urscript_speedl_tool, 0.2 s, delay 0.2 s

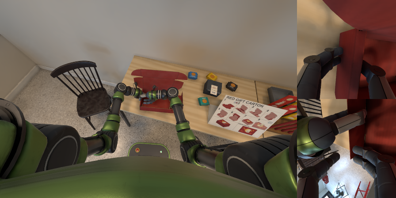R -42 776 374, -63 77 6, 77 63 -7, 26, tips 0 -22 146, 12 21 146, -12 21 147. L -53 856 452, 32 92 24, 95 -31 -8, 8, tips 0 9 147, 12 -14 147, -12 -17 148. Base. Camera 1700, 0 90 44, 100 0 0

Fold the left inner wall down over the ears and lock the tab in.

speedl(in_tool([-0.001, -0.005, 0.002, 0.01, 0.00, -0.02]), a=5) # right
rq_move(203) # right
set_thumb([0.000, 0.000, 0.000]) # right
set_index([0.000, 0.000, 0.000]) # right
set_middle([0.000, 0.000, 0.000]) # right
speedl(in_tool([0.000, 0.000, 0.000, 0.00, 0.00, 0.00]), a=5) # left
rq_move(255) # left
set_thumb([0.000, 0.000, 0.000]) # left
set_index([0.000, 0.000, 0.000]) # left
set_middle([0.000, 0.000, 0.000]) # left
set_base([0.000, 0.000, 0.00])
